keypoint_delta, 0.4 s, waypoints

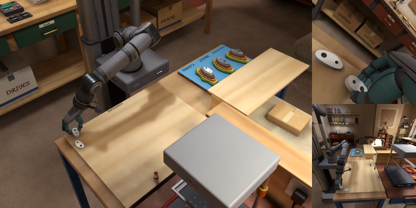R -341 886 788, 0 100 -1, -88 0 -48, 17, tips 13 25 104, 17 55 105, 3 54 104. Base. Camera 916, -2 69 73, 100 2 0

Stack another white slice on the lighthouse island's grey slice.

R570418500483499498516499503t502517494i500488496m500495498 B500500500
